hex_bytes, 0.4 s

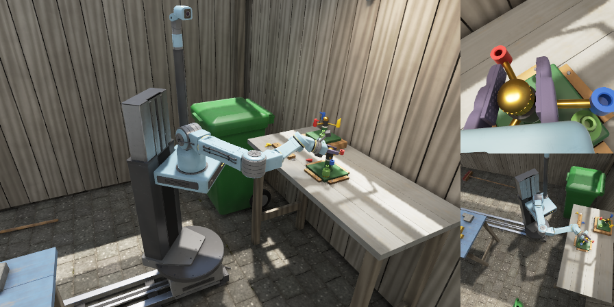R 515 703 1308, 96 27 -6, -6 0 -100, 34. Base. Camera 832, 0 48 88, 100 0 0

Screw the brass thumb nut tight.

7BD79E7208008008008888008007FD
